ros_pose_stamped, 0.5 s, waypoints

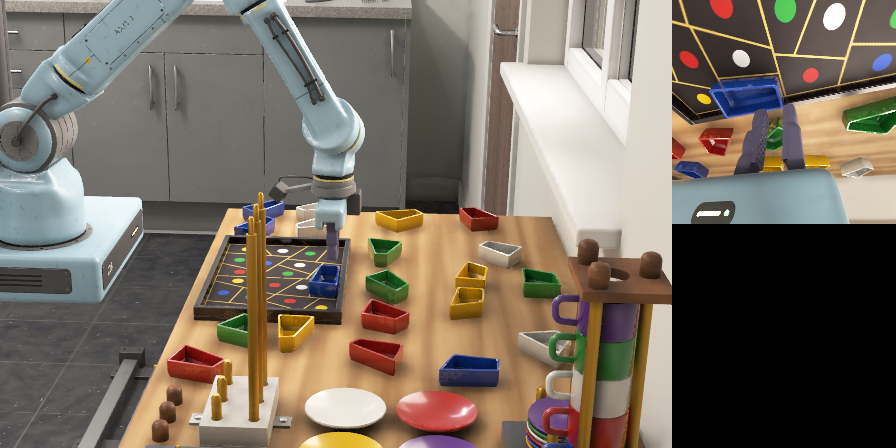R 548 -60 63, 1 -2 -100, 4 100 -2, 17. Base. Camera 633 -1724 678, -5 94 -33, 100 5 1
pose: {position: {x: 0.5482, y: -0.0595, z: 0.0627}, orientation: {x: 0.019, y: 1.000, z: -0.010, w: 0.005}}
gripper: {position: 0.0170}
base: {forward: 0.0000, left: 0.0000, turn_left: 0.000}

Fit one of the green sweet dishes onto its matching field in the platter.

pose: {position: {x: 0.6537, y: -0.0683, z: 0.0661}, orientation: {x: 0.299, y: 0.951, z: 0.068, w: 0.029}}
